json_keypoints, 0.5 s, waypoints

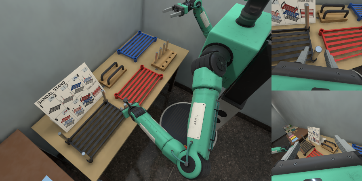R 517 -139 501, 50 86 -15, 82 -52 -24, 110. L 396 463 154, 72 -21 -66, -26 -96 2, 50. Base. Camera 9 816 1074, 37 -44 -82, -77 -64 0
{"right": {"points": [457.7, -241.3, 518.4, 463.8, -105.0, 516.4, 570.6, -172.2, 485.1]}, "left": {"points": [310.1, 488.3, 233.3, 387.2, 429.6, 154.4, 405.7, 496.8, 153.2]}, "base": [0.0, 0.0, 0.000]}

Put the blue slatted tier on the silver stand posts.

{"right": {"points": [457.5, -241.4, 518.1, 463.6, -105.1, 516.2, 570.4, -172.3, 485.0]}, "left": {"points": [292.5, 493.1, 249.4, 369.6, 434.4, 170.6, 388.1, 501.6, 169.4]}}
